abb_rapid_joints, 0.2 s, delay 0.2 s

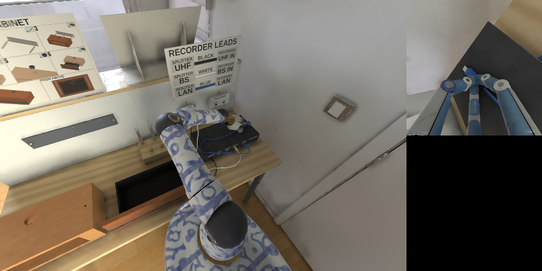R joints -4 75 -64 96 -107 -19 3, 460 -475 866, 4 -71 -71, -4 71 -71, 0, tips 0 -5 146, 7 5 146, -8 4 146. Torso joints 546. Base. Camera 5 108 1568, 55 -37 -75, -55 -83 0
MoveAbsJ [-4.2,74.5,-64.3,96.5,-106.8,-18.6,3.4], vmax, fine, tool0;
g_MoveTo 0.0;
Set_thumb [0.0,-4.6,146.3];
Set_index [6.5,4.8,146.5];
Set_middle [-8.0,4.4,146.1];
Set_torso [545.7];
Set_base [0.0,0.0,0.0];

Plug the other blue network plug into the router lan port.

MoveAbsJ [-4.9,73.6,-65.8,96.9,-107.9,-20.0,3.9], vmax, fine, tool0;
g_MoveTo 3.1;
Set_thumb [0.0,8.6,138.2];
Set_index [-10.5,-6.3,134.5];
Set_middle [8.0,-4.6,135.1];
Set_base [0.0,-0.1,0.0];
